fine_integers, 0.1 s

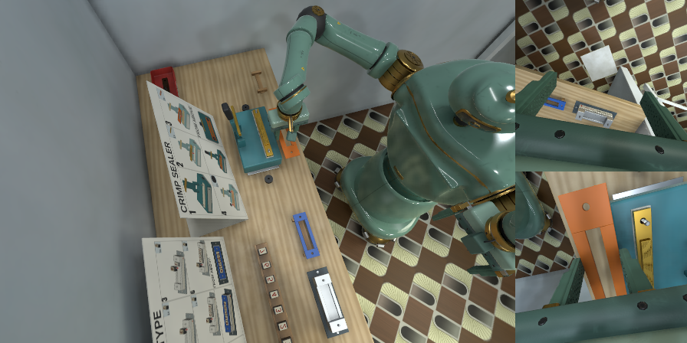R 552 -229 111, -1 0 -100, 99 -13 -1, 47. L 381 239 277, 0 0 -100, 0 100 0, 110. Base. Camera 794 144 876, -13 -35 -93, -92 39 -2
55225,-22870,11063,-23629,-20652,124,4710,38094,23900,27741,38,-31396,10,11000,0,0,0

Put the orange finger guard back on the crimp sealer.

56939,-21105,11022,-23671,-20683,24,3711,38110,23881,27748,37,-31401,23,11000,-18,2,-3
